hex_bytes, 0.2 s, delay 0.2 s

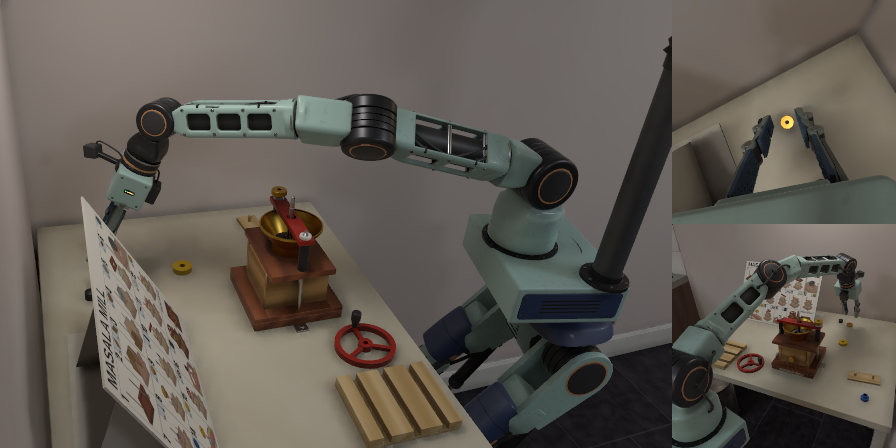R -362 702 1059, -41 91 -7, -17 0 99, 40. Camera 783, 6 50 87, 99 -11 0

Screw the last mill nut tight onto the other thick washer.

800800800800800800B4F
